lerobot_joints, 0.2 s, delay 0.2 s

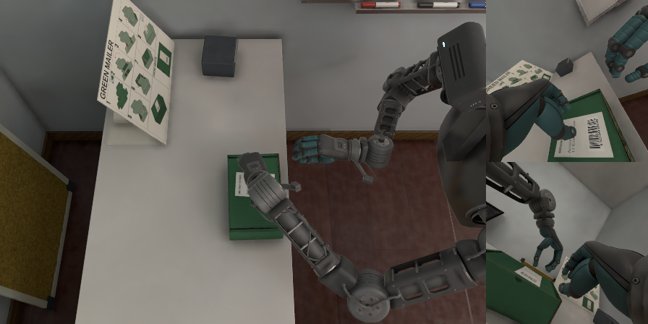R joints 6 29 -54 136 -60 -69 66, 453 -77 912, 82 -3 -57, 57 -1 82, 18, tips 15 30 124, 21 63 125, 4 63 125, -12 64 121. L joints 54 16 -45 85 70 -72 -26, 585 -33 900, 5 -16 -99, -29 94 -16, 35, tips 13 -20 125, 21 -70 125, 4 -70 125, -13 -71 122. Torso joints 246. Base. Camera 615 545 2147, 0 -44 -90, -100 0 0
{"right_j1.pos": 5.9, "right_j2.pos": 29.4, "right_j3.pos": -54.2, "right_j4.pos": 136.0, "right_j5.pos": -59.5, "right_j6.pos": -69.4, "right_j7.pos": 65.8, "right_grip.pos": 18, "right_thumb_x.pos": 15.0, "right_thumb_y.pos": 30.4, "right_thumb_z.pos": 124.4, "right_index_x.pos": 20.8, "right_index_y.pos": 63.2, "right_index_z.pos": 125.5, "right_middle_x.pos": 4.2, "right_middle_y.pos": 62.8, "right_middle_z.pos": 124.9, "right_ring_x.pos": -12.4, "right_ring_y.pos": 64.2, "right_ring_z.pos": 121.5, "left_j1.pos": 54.3, "left_j2.pos": 16.4, "left_j3.pos": -45.0, "left_j4.pos": 84.8, "left_j5.pos": 69.6, "left_j6.pos": -72.0, "left_j7.pos": -26.1, "left_grip.pos": 36, "left_thumb_x.pos": 12.7, "left_thumb_y.pos": -20.4, "left_thumb_z.pos": 124.8, "left_index_x.pos": 21.0, "left_index_y.pos": -69.9, "left_index_z.pos": 125.2, "left_middle_x.pos": 4.0, "left_middle_y.pos": -70.0, "left_middle_z.pos": 124.8, "left_ring_x.pos": -12.7, "left_ring_y.pos": -71.0, "left_ring_z.pos": 121.8, "t1.pos": 245.9, "forward.pos": 0.0, "left.pos": 0.0, "turn_left.pos": 0.0}

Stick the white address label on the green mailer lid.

{"right_j1.pos": 5.9, "right_j2.pos": 29.4, "right_j3.pos": -54.3, "right_j4.pos": 135.9, "right_j5.pos": -59.6, "right_j6.pos": -69.4, "right_j7.pos": 65.8, "right_grip.pos": 18, "right_thumb_x.pos": 15.2, "right_thumb_y.pos": 30.1, "right_thumb_z.pos": 124.5, "right_index_x.pos": 20.8, "right_index_y.pos": 63.4, "right_index_z.pos": 125.5, "right_middle_x.pos": 4.2, "right_middle_y.pos": 63.0, "right_middle_z.pos": 125.0, "right_ring_x.pos": -12.4, "right_ring_y.pos": 64.3, "right_ring_z.pos": 121.5, "left_j1.pos": 50.2, "left_j2.pos": 17.9, "left_j3.pos": -46.0, "left_j4.pos": 88.2, "left_j5.pos": 68.0, "left_j6.pos": -69.8, "left_j7.pos": -25.7, "left_grip.pos": 34, "left_thumb_x.pos": 15.1, "left_thumb_y.pos": -22.8, "left_thumb_z.pos": 124.6, "left_index_x.pos": 21.0, "left_index_y.pos": -70.4, "left_index_z.pos": 125.0, "left_middle_x.pos": 4.1, "left_middle_y.pos": -70.3, "left_middle_z.pos": 124.5, "left_ring_x.pos": -12.8, "left_ring_y.pos": -70.5, "left_ring_z.pos": 121.8, "t1.pos": 246.1, "forward.pos": -0.1, "left.pos": 0.0, "turn_left.pos": 0.0}
